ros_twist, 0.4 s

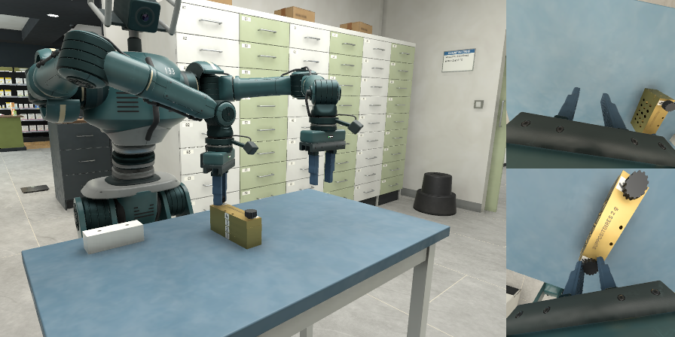R 355 73 81, 0 -1 -100, 64 -77 1, 25. L 503 277 130, 0 0 -100, -7 -100 0, 40. Base. Camera 1056 -373 320, -77 61 -19, 62 79 0

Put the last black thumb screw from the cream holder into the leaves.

right_twist: {linear: {x: 0.001, y: 0.002, z: 0.000}, angular: {x: 0.01, y: -0.02, z: -1.98}}
right_gripper: {position: 0.015}
left_twist: {linear: {x: 0.000, y: 0.000, z: 0.000}, angular: {x: 0.00, y: 0.00, z: 0.00}}
left_gripper: {position: 0.040}
cmd_vel: {linear: {x: 0.000, y: 0.000}, angular: {z: 0.000}}
